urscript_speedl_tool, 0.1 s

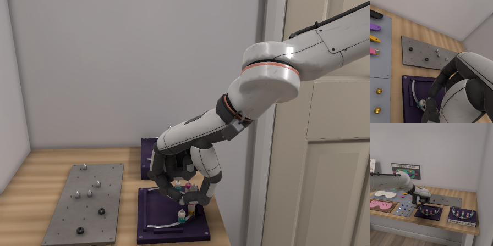R 1 384 589, -1 100 1, -89 -1 46, 0, tips 24 54 155, 26 80 157, 9 64 89, -14 60 80, -31 60 73. Base. Camera 440, 0 36 93, 100 -1 0

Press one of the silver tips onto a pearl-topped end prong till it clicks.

speedl(in_tool([-0.003, 0.000, 0.024, 0.00, 0.00, 0.00]), a=5)
rq_move(255)
set_thumb([0.000, 0.000, 0.000])
set_index([0.000, 0.000, 0.000])
set_middle([0.000, 0.000, 0.000])
set_ring([0.000, 0.000, 0.000])
set_little([0.000, 0.000, 0.000])
set_base([0.000, 0.000, 0.00])
